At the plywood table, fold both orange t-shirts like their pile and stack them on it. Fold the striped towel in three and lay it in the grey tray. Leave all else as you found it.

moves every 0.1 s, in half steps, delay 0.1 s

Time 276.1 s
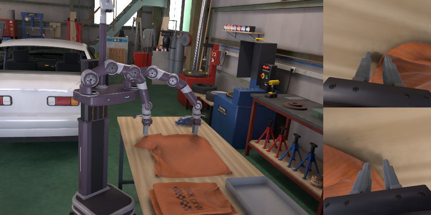C515 R483702784500600501477499597028e455581773 L579703808500600500524500403028e528598810

B497502500
B497502500
B498502500
B498501500
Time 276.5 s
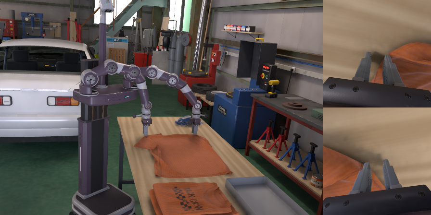C515 R482702786500600501477499597028e455581775 L579703809500600500524500403028e527598812

B498501500
hold
B499501500
hold
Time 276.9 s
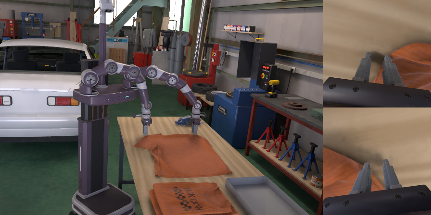C515 R482702787500600501477499597028e455581776 L578702810500600500524500403028e527598812

hold
hold
R498474499500500500507 L496472499500500500507
R498448499500500500515 L496446499500498500514
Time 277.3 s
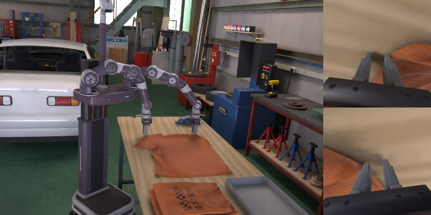C515 R482702787500600501477499597028e455581776 L578702810499600500524500403028e527598813

R495434497 L493432496500494500500
R493430490500500500504 L487428491500488500505
R488432474 L472430477500480500500
R483438457500500500504 L460436462500474500504
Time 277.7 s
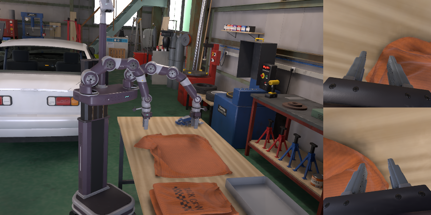C515 R482688785500600501477499597047e452570774 L577688809500600500530500405047e526584812

R479444442 L445442447501472502500
R475448428498502501504 L434444438501474502504
R470450419 L429448433498474501500
R467452416498500501504 L425452434498472501504
